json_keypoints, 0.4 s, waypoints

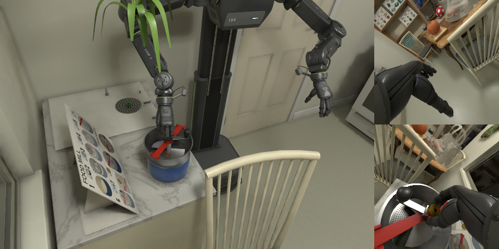R 463 -452 199, 0 -1 -100, 98 -22 0, 27, tips 13 20 105, 20 59 106, 5 59 105, -8 34 55, -18 32 50. L 533 159 257, 0 0 -100, -100 0 0, 81, tips 13 10 103, 18 -89 104, 3 -89 105, -11 -90 102, -24 -88 86. Base. Camera 1180 -668 898, -70 28 -65, 33 94 6
{"right": {"points": [463.9, -450.9, 318.9, 440.5, -446.5, 199.0, 486.3, -456.6, 198.9], "thumb": [12.6, 19.6, 104.6], "index": [20.4, 59.1, 105.6], "middle": [5.1, 59.1, 105.4], "ring": [-8.3, 33.8, 55.2], "little": [-18.2, 32.3, 50.3]}, "left": {"points": [533.6, 158.4, 376.7, 483.1, 158.5, 256.8, 583.7, 158.5, 256.6], "thumb": [12.6, 10.3, 103.3], "index": [17.7, -89.0, 104.3], "middle": [3.3, -89.5, 105.3], "ring": [-10.6, -90.1, 102.1], "little": [-23.7, -87.8, 85.8]}, "base": [0.0, 0.0, 0.000]}

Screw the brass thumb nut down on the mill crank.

{"right": {"points": [463.7, -451.3, 319.1, 450.6, -443.3, 199.1, 475.6, -459.3, 199.0], "thumb": [13.9, 34.5, 100.7], "index": [19.3, 50.9, 103.4], "middle": [5.2, 52.1, 102.7], "ring": [-8.3, 33.8, 52.2], "little": [-17.0, 32.5, 47.9]}, "left": {"points": [533.6, 158.5, 376.6, 483.0, 158.6, 256.7, 583.6, 158.6, 256.5]}, "base": [0.0, -0.1, 0.000]}
